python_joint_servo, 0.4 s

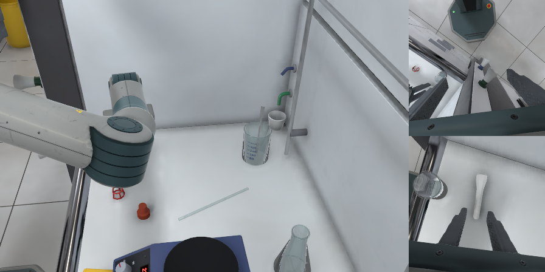R joints 59 68 -81 118 -109 64 -2, 509 -332 56, 15 21 -97, 80 -60 -1, 44. L joints 107 14 -75 126 -65 95 -65, 362 -3 398, 0 0 -100, 0 100 0, 128. Torso joints 863. Camera -66 -1047 813, 62 48 -62, 62 -79 0
right.servo_j([1.038, 1.179, -1.412, 2.065, -1.899, 1.110, -0.031])
right.gripper.move(0.044)
left.servo_j([1.874, 0.249, -1.305, 2.193, -1.133, 1.665, -1.137])
left.gripper.move(0.128)
torso.move(0.863)

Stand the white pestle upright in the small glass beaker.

right.servo_j([0.978, 1.147, -1.430, 2.013, -1.956, 1.052, -0.037])
